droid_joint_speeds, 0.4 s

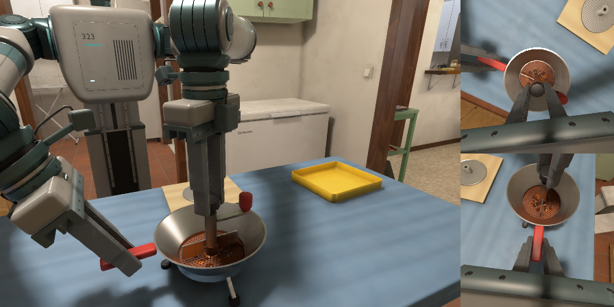R joints 61 14 -38 57 -112 91 -62, 775 -92 71, 2 50 -87, 100 -3 0, 22. L joints 87 4 -86 46 -96 91 -107, 780 41 132, 0 0 -100, -52 85 0, 32. Torso joints 750. Base. Camera 1139 -117 346, -83 45 -32, 48 88 -1

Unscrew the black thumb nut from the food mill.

[0.00, 0.00, 0.00, 0.00, 0.00, 0.00, 0.00, 1.00, -0.01, -0.01, 0.02, -0.02, -0.01, 0.01, 1.13, 0.82, 0.000, 0.000, 0.000, 0.000]
